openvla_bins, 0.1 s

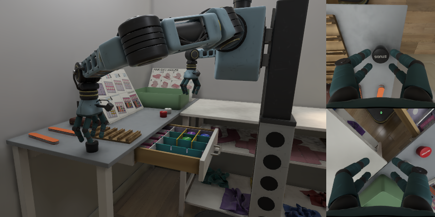R 165 -101 1246, -2 98 22, -92 7 -38, 46, tips 19 -31 131, 19 32 131, -19 31 131, -19 -31 131. L -250 97 714, -2 98 21, -36 19 -91, 39, tips 19 27 131, 19 -28 131, -19 -27 131, -19 27 131. Base. Camera 384, 2 -98 -21

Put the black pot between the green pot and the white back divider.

128 128 128 128 128 128 106 128 128 128 128 128 128 128 128 128 128 128 128 128 132 129 128 128 128 78 128 128 128 128 128 128 128 128 128 128 128 128 128 128 128
